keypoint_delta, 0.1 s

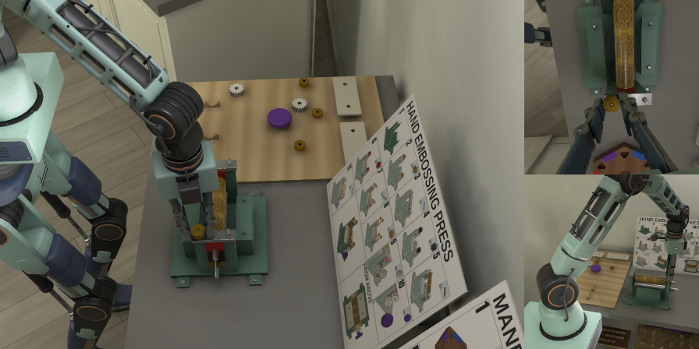R -146 890 649, 0 100 0, 97 0 23, 25. Base. Camera 1046, -3 76 65, 100 3 0

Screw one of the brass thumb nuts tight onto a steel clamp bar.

R500501500511500520489500480 B500500500
